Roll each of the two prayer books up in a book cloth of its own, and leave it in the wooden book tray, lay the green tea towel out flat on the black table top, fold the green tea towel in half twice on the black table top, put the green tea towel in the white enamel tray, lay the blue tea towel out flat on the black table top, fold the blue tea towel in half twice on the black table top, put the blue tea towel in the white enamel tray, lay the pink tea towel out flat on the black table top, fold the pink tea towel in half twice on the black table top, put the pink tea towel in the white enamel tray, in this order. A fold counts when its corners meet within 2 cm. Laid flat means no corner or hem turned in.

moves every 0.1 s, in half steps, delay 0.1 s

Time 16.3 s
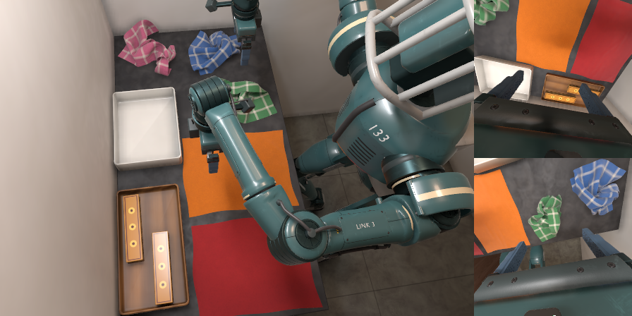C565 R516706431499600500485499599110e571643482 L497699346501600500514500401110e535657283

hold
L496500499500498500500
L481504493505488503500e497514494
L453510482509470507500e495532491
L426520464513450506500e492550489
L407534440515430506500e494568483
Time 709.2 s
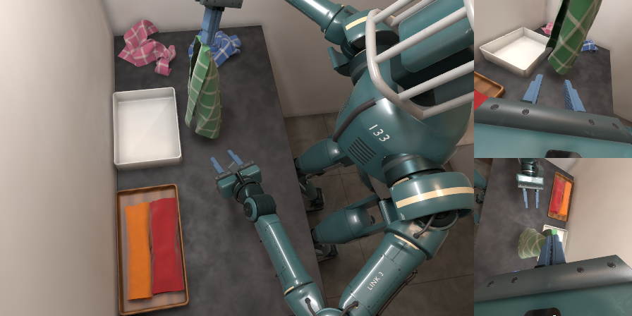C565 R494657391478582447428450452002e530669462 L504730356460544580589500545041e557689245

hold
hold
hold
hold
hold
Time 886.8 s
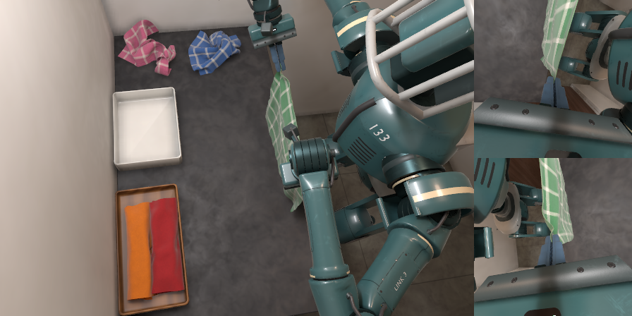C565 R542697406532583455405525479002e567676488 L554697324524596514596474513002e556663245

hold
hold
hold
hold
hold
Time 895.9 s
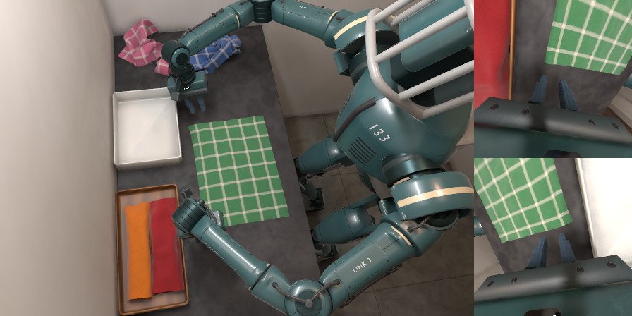C565 R487748404524595480403524498027e532693462 L497751310520598508597479511027e544688259

R533500491508522501500 L495500525501522506500
R537500493510524501500 L493500525503526506500
R541498490510526501500e515490520 L494498529503528506500
R543498490510528503503 L494498529501528506503
R545498490510528503500 L494498531501530508500
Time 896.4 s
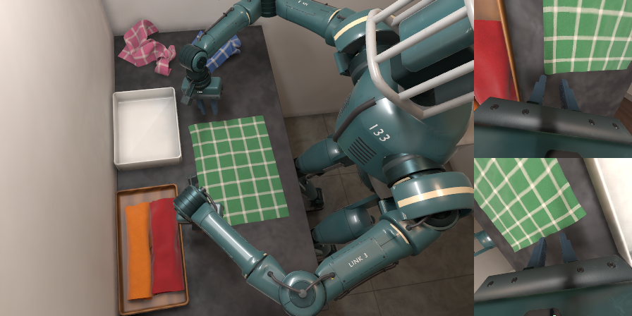C565 R497748402518597484405521523030e537691467 L496751318516599505598485487031e541687264

R545500488510528501500 L492500533501530508500
R545500488510530501500 L492500533501530506500
R544498486508530503500 L492500531501530506500
R543498486508528503500 L494498531503530506500
R541500486508528501503 L496500531503530504503
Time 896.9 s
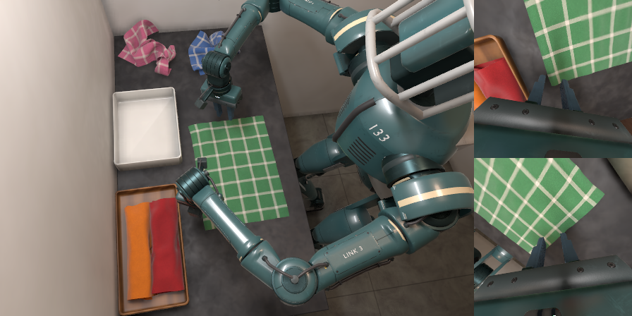C565 R509748398511599489414516549030e540691470 L494750326511599502591491460030e538687270

R538500485506526501500 L496500529501528504500
R534500483506524501500 L496500529501526504500
R532500482506522501500 L496500527501524504500
R532502480506522501500 L495502525503524504500
R531504478504522501500 L495504525502524502500
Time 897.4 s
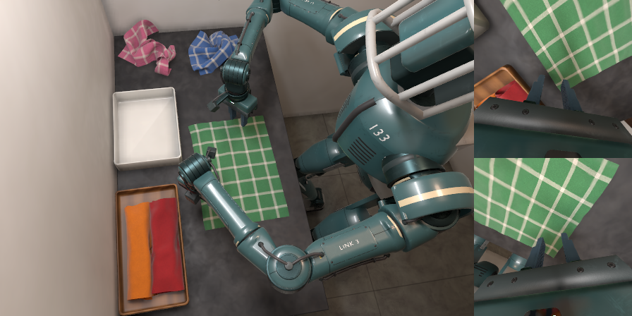C565 R518748394508599492426511566033e539693469 L493751333508600501580494440033e536687275

R531506474504522501503 L498506527502526502500
R530508472504522501500 L498508529500526502500
R532510469504524501500 L496510527501526504503
R532510469504524501500 L496510527501526504500
R532510467505522503500e478510471 L498510527502526502500
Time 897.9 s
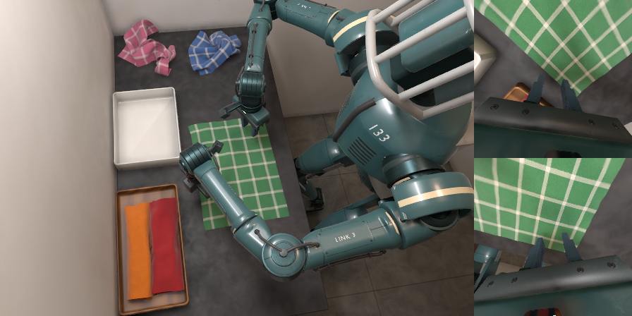C565 R527750387505600495442507581036e535697463 L492753340506600501563497422036e534688282

R532512465503522504500e479514467 L498512527502524502500
R530514466502522502500 L498512527500524502500
R530514466502520502500 L495512525500524502500
R528512466502520502500 L497512525500524502500
R526512468502520502500 L497512523500522502500
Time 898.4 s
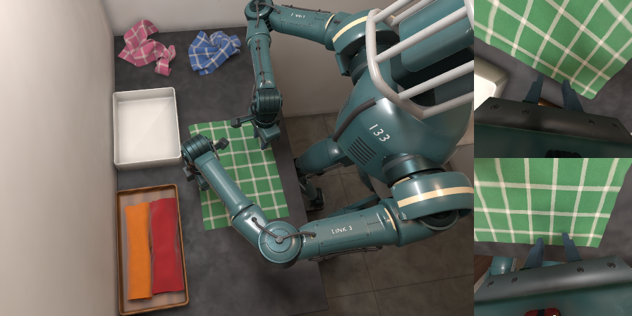C565 R535754378501600497459503591036e530702453 L491756347504600500543499410036e533689288

R524514470502518502500 L497512523500520502500
R524512470502516502500 L499512520500518502500
R521510473502514502500 L498510518500518502500
R519510477502512502500 L498508516500516502500
R516510482500512502500 L498508514500514502500
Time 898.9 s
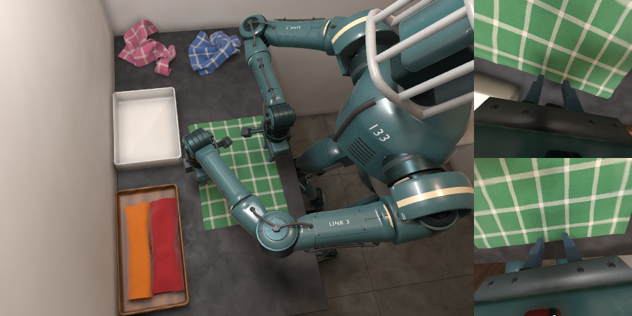C565 R541757370499600499475501597036e527708442 L490759353502600500526499403036e533691294

R512506484500510500500 L499506510500510500500
R508504487500506500500 L499504508500508500500
R505502493
R502502498500502500500 L500502502
hold
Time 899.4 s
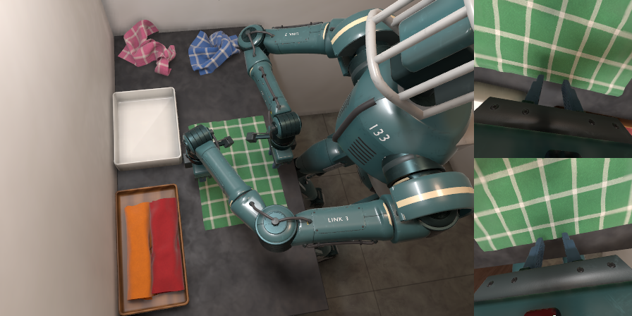C565 R544758367499600500481500598036e527711439 L490760355502600500519500402036e533691296

R500500500 L500500500
hold
R500502502 L500502500
R500506502 L498504502
R500508500 L498508502
R500510500 L500510502
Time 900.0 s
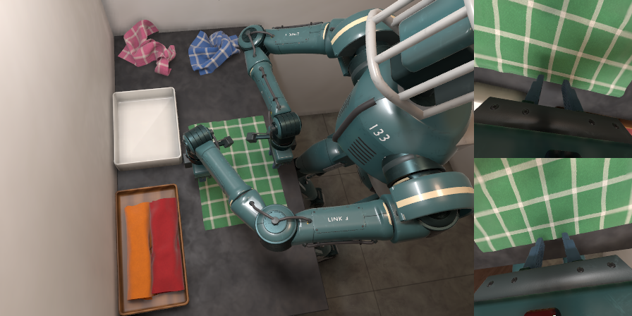C565 R544760367499600500481500598036e527711439 L490761356502600500519500402036e533692296

R500512500 L501510504500500502500
R500512500 L499510504
R500510500 L499510504
R500508500 L499510504
R498508500502500500500 L501508504
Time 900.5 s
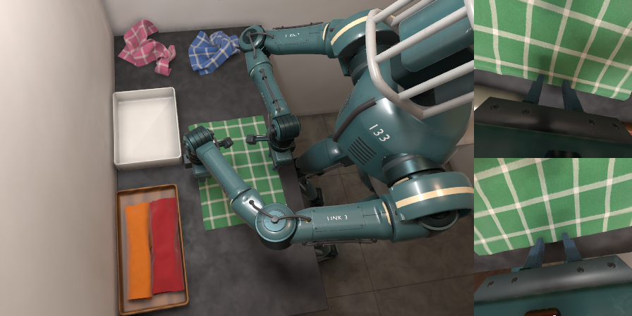C565 R544763367499600500481500598036e528712440 L489764357501600500519500402036e533693297

R500506500 L500506502
hold
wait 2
R500502500 L500502500
R500504500 L500504500
R500506500 L500506500
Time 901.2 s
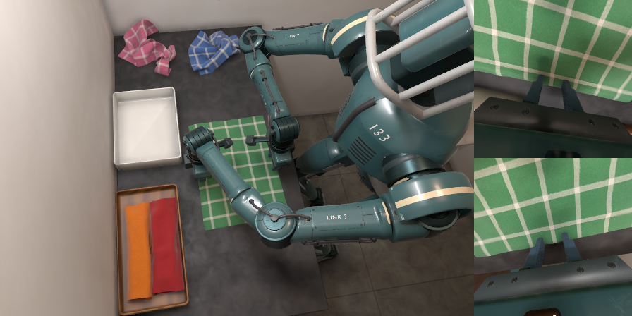C565 R544764367499600500481499598036e528713439 L489765357501600500519500402036e533694298

R500506500 L500508500
R500506500 L500508500
R500508500 L500510500
hold
R500508502500498500503
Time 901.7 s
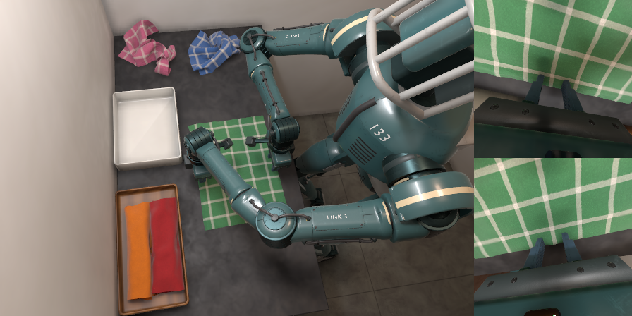C565 R544764367499600500481499598035e528713439 L489765357501600500519500402036e533694298

R500508502500498500503
hold
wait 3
L500508498
R498506500 L500508498502500500500
hold
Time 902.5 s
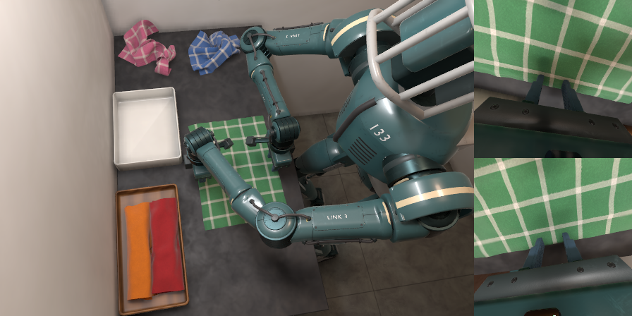C565 R544764367499600500480500598037e528713440 L489765357500600501519501402036e533694298

hold
hold
hold
R500506500500500500495 L500508500500500500496
hold
hold
